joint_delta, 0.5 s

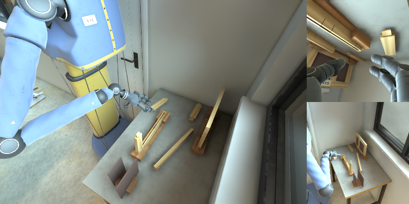R joints 31 47 -93 134 21 -51 -65, 469 33 140, 56 56 -62, -78 61 -16, 57, tips 0 -40 176, 15 40 178, -15 39 178. Torso joints 924. Base. Camera 922 -527 929, -42 55 -72, 79 62 2

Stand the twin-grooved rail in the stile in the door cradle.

R678395447475099398485501t500500500i500500500m500500500 T501 B500500500
